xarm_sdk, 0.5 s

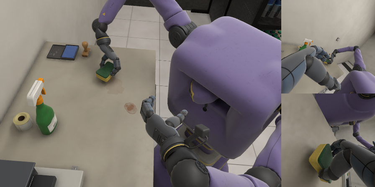R 345 -448 50, 52 15 -84, -28 96 0, 49, tips 16 7 105, 26 72 107, 7 72 107. L 481 14 334, -86 -40 -31, -43 90 1, 74, tips 17 5 106, 26 -85 107, 7 -85 107. Camera 791 218 797, -47 -46 -75, -74 67 6
right.set_servo_cartesian([344.9, -448.5, 50.4, 180.0, 32.6, -163.9])
right.set_gripper_position(507)
right.move_thumb(16.5, 7.4, 105.4)
right.move_index(26.3, 72.2, 106.9)
right.move_middle(7.2, 72.2, 106.9)
left.set_servo_cartesian([480.9, 13.8, 334.0, 178.2, -72.2, -153.1])
left.set_gripper_position(761)
left.move_thumb(17.0, 4.6, 105.8)
left.move_index(26.3, -84.9, 106.5)
left.move_middle(7.2, -84.9, 106.5)

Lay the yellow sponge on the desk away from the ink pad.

right.set_servo_cartesian([406.8, -482.8, 62.3, 180.5, 32.6, -181.7])
right.set_gripper_position(357)
right.move_thumb(16.8, 11.5, 105.7)
right.move_index(26.3, 69.1, 106.7)
right.move_middle(7.2, 69.4, 106.4)
left.set_servo_cartesian([481.1, 13.9, 333.9, 178.2, -72.2, -153.0])
left.set_gripper_position(762)
left.move_thumb(16.4, 4.7, 105.3)
left.move_index(26.3, -84.7, 106.4)
left.move_middle(7.2, -84.3, 106.5)
